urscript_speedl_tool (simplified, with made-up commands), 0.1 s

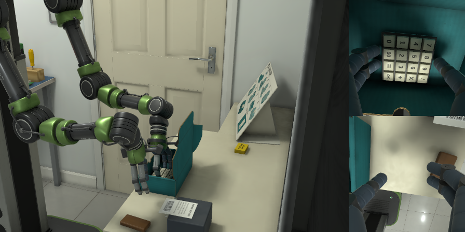R -89 685 1070, 20 98 -4, -6 -3 -100, 60, tips 0 -39 145, 12 37 146, -12 38 147. L -33 756 1262, 15 99 -5, -29 0 -96, 80, tips 0 50 145, 12 -47 147, -12 -48 146. Base. Camera 1563, 0 39 92, 100 -1 0

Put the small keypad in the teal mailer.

right: speedl(in_tool([-0.016, 0.140, 0.054, -0.10, -0.34, 0.70]), a=5)
right: rq_move(134)
right: set_thumb([0.000, 0.000, 0.000])
right: set_index([0.000, 0.000, 0.000])
right: set_middle([0.000, 0.000, 0.000])
left: speedl(in_tool([0.006, 0.001, -0.147, 0.00, 0.00, 0.00]), a=5)
left: rq_move(72)
left: set_thumb([0.000, 0.016, 0.000])
left: set_index([0.000, -0.036, 0.000])
left: set_middle([0.000, -0.027, 0.000])
set_base([0.000, 0.000, 0.00])
